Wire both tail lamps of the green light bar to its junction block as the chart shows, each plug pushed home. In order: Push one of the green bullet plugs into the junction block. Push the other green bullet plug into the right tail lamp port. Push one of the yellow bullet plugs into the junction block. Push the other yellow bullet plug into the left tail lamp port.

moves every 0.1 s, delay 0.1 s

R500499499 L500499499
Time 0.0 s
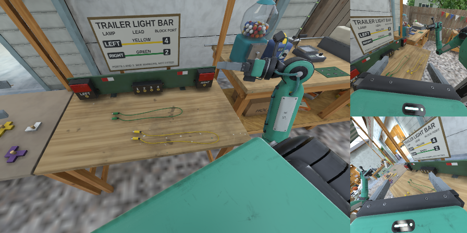C550 R541563366410514542544540581110e599639303 L391560315581523555554509416110e359610218

R501497499 L501496499
R501490499e500491501 L501490499e500491501
R501481499e500482501 L501481499e500482501
R500475498e501477502 L500475498e500477501
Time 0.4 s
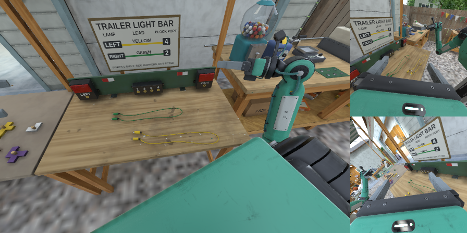C550 R541562365410514542544540580110e599640303 L391560315581523554554509416110e359611218

R500475498e502477503 L500475498e499477502
R500477499e501478502 L500477499e500479502
R501482500e498481498 L501482499e501481500
R501489500e496487495 L501489499e502486498
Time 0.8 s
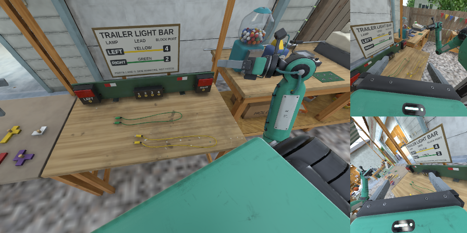C550 R541561365410514542544540581110e600639304 L391559315581523554554509416110e358610218

hold
hold
R500499499
hold
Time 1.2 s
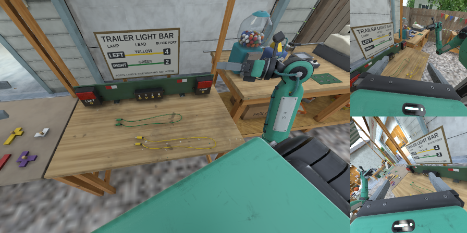C550 R541563366410514542544540580110e599639303 L391560315581523554554509416110e359610218

hold
B501503501
B504511506
B509522512
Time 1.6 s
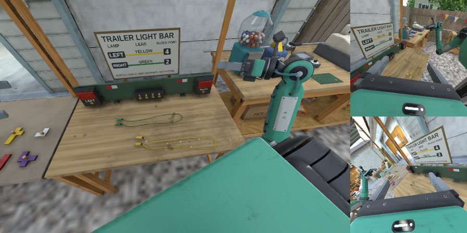C550 R540563366410514542543540580110e599639302 L391560315581524554554509416110e358610218

B514533517
B517543521
B520550526
B521555529
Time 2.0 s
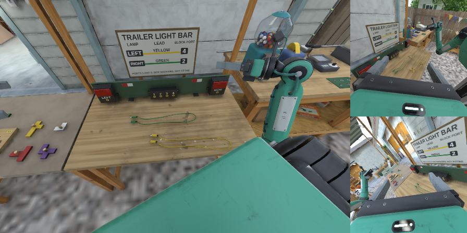C550 R540563365410514542544540580110e602639302 L390560315581523554554509416110e361610219

B522559530
B523559530
B522557530
B520552528
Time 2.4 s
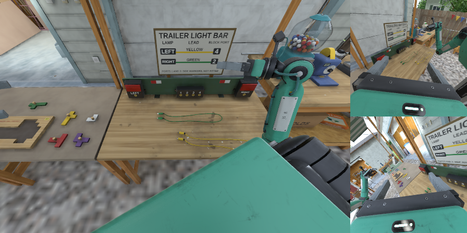C550 R541563366410514542544540581110e603639302 L391560315581523555554509416110e362610220

B518546524
B515537519
B510526513
B506514508
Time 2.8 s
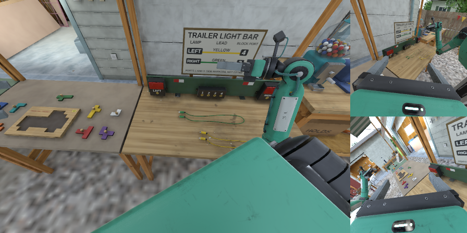C550 R541563365410514542544540581110e602639302 L391560315581523554554509416110e361610219

hold
hold
hold
hold
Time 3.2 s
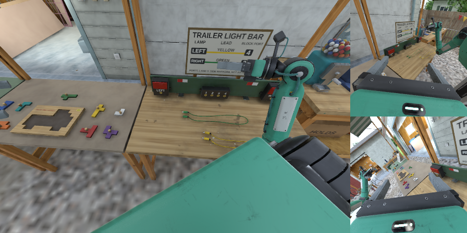C550 R541563365410514542544540580110e598639302 L391560315581523554554509416110e358610218

hold
hold
hold
hold
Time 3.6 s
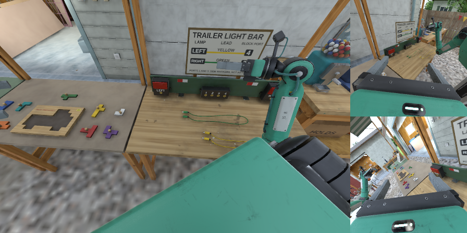C550 R541563366410514542544540580110e599639303 L391560315581523554554509416110e359610218

R499510503501498498495
R497522508502496495487
R495533512502495493500
R495540514502494491490
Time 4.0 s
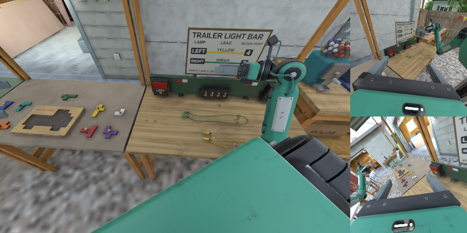C550 R540568367410517539543538582097e598640301 L391560315581523554554509416110e359610218

R494545516503492490500
R494546517503492490491e499502495
R494546517503493489500e499501498
R494547517503493489491e501500500
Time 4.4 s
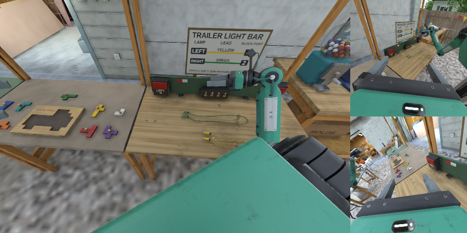C550 R537590376409530529537527589078e598642297 L391560315581523554554509416110e359610218

R494547517503492489500e503498502
R494547517503492489490e502497504
R495546518504493490500e501497506
R495547518503493490493e501497508
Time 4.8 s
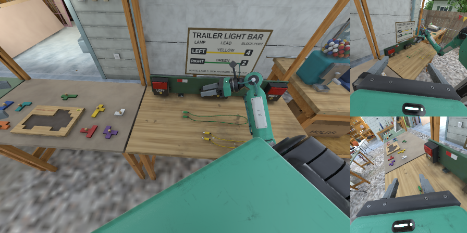C550 R534609383412542521531518593059e599641298 L391560315581523554554509416110e359610218

R494547518503493490500e499497510
R492546517503494491491e496497510
R491545516503494491500e494498511
R490546515503493490491e493498513
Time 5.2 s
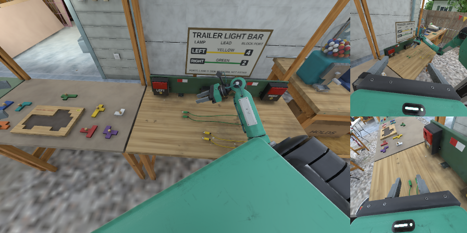C550 R531633391417555513521509597043e598640301 L391560315581523554554509416110e359610217

R487544512503493489500e492498515
R486540509503493489494e491497514
R487530505503494491500e492498512
R489520502503495493500
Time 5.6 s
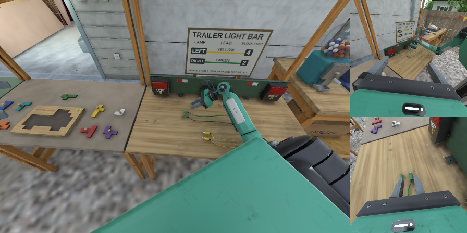C550 R526650396425566507512503599028e595639307 L391560315581523554554509416110e359610217

R494510500
hold
hold
hold
hold
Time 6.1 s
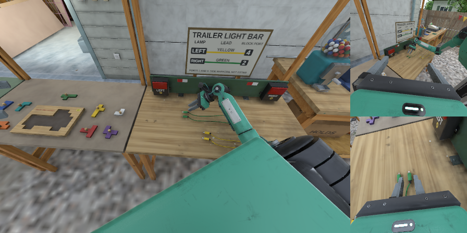C550 R523656397429570505508500600028e593639309 L391560315581523554554509416110e359610217

hold
R500498499
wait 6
R496508499
R492516500500501499500
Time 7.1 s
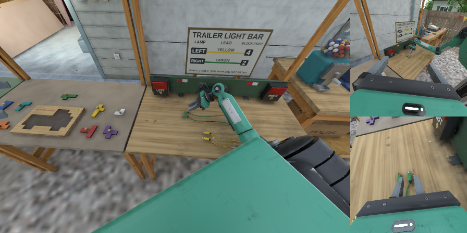C550 R523656397429570506508500600028e593639309 L391560315581523554554509416110e359610217

R491518501
R492515501500501500500
R493513500
R495511499
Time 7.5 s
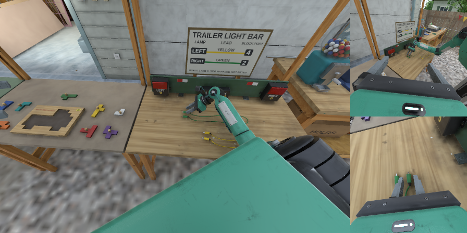C550 R520663397430571506509500600028e591640308 L391560315581523554554509416110e359610217

R497507500e492503499
hold
R499500499
hold
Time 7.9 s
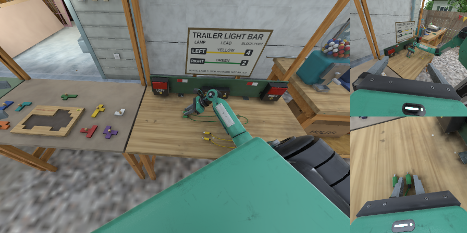C550 R518667397429571506509500600028e588642307 L391560315581523554554509416110e359610217

R500500499500500500472
hold
hold
hold
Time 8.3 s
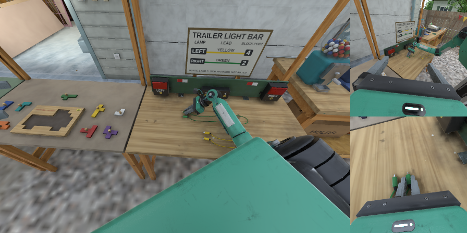C550 R518667398430571507509500600013e588642307 L391560315581523554554509416110e359610217

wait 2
R502491500499503500500
R505483501499506501500
R509480504499511502500
R511482506498516502500
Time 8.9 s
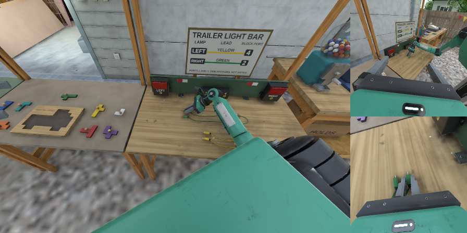C550 R519664398430570509514501599013e590641307 L391560315581523554554509416110e359610217

R514485507498518502500
R516489507498519502500e499507487
R519492507498519502500
R521494508499519502500
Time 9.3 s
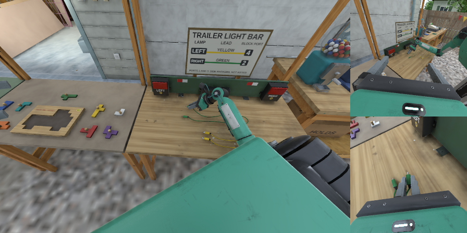C550 R524657401432569525539504592013e591643302 L391560315581523554554509416110e359610217

R524496508499519502500
R525498507498519502500
R525499507498519502500e494506488
R524499507498519502500e492507489
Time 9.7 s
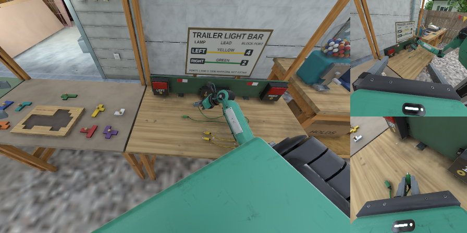C550 R534655405440567542563508577013e592645296 L391560315581523554554509416110e359610218

R524499507498519502500e492507490
R525499507498519502500e491506491
R525499507498519502500e490505493
R527500507498519502500e490505495
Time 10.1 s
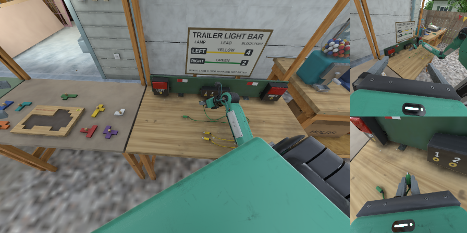C550 R545655408452567556582513556013e588648291 L391560315581523554554509416110e359610218

R527500508498519502500e488505497
R526500509498519502500e486505500
R523500510498519502500
R519500510498519502500
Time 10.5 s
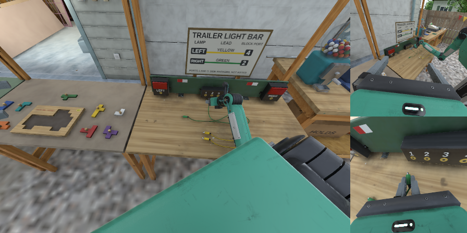C550 R556655412467568566594517530013e583650289 L391560315581523554554509416110e359610218

R515500511498518501500
R511501511499517501500
R507501509499514501500
R504501507499510501500e489500508
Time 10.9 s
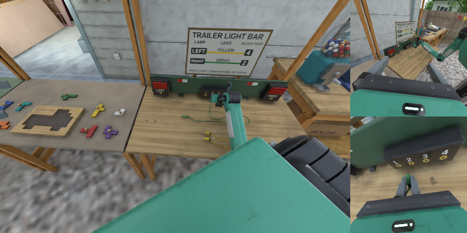C550 R562655417482569570598520506013e576652291 L391560315581523554554509416110e359610218

R502500504499506501500e497499505
R501499501500502500500
hold
hold
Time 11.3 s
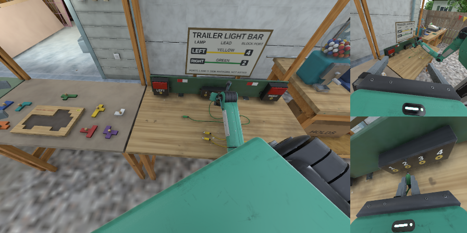C550 R564656419490569572598521493013e573652293 L391560315581523554554509416110e359610217

hold
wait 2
R502500505
R503500510
R503499510
